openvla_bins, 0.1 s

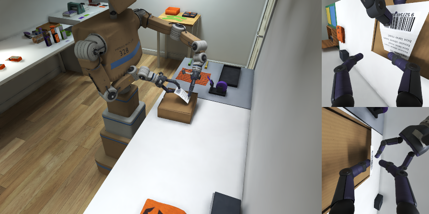R 103 -114 1347, 89 39 24, 44 -57 -69, 18, tips 0 -18 146, 0 16 147. L 180 -81 1314, -28 96 -2, 4 3 100, 60, tips 0 38 146, 0 -38 147. Base. Camera 947, 0 -76 -64

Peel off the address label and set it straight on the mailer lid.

128 128 128 128 128 128 36 128 128 128 128 128 128 128 128 128 128 128 128 121 128 128 128 128 128 128 128 128 128
